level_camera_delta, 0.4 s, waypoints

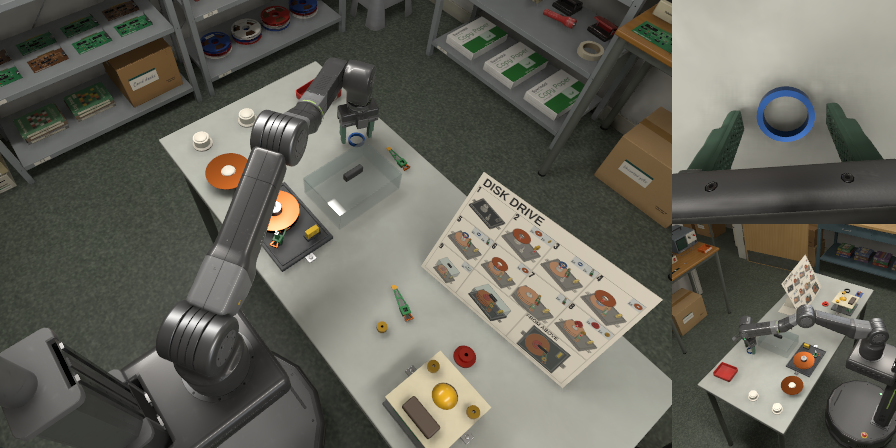R 69 1078 984, -1 100 0, 95 1 30, 72. Base. Camera 1100, 1 85 53, 100 -1 0

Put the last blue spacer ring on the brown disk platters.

R501507500 B500500500
